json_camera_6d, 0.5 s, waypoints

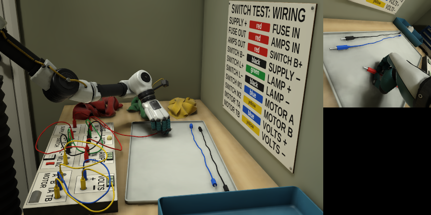R 3 104 1295, 7 93 35, 56 26 -79, 0, tips 17 37 106, 19 52 107, 6 44 71, -10 40 63, -21 39 56. Base. Camera 503, 0 -95 -31
{"arm": {"position": [0.003, 0.104, 1.295], "rotation": [0.825, -0.255, 0.504, 0.560, 0.257, -0.788], "gripper": 0.000, "thumb": [0.017, 0.037, 0.106], "index": [0.019, 0.052, 0.107], "middle": [0.006, 0.044, 0.071], "ring": [-0.010, 0.040, 0.063], "little": [-0.021, 0.039, 0.056]}, "base": [0.000, 0.000, 0.000]}

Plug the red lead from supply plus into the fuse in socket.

{"arm": {"position": [0.004, 0.080, 1.287], "rotation": [0.825, -0.255, 0.503, 0.560, 0.256, -0.788], "gripper": 0.000, "thumb": [0.019, 0.047, 0.100], "index": [0.022, 0.041, 0.100], "middle": [0.006, 0.044, 0.066], "ring": [-0.010, 0.041, 0.058], "little": [-0.021, 0.040, 0.053]}, "base": [0.000, 0.000, 0.000]}
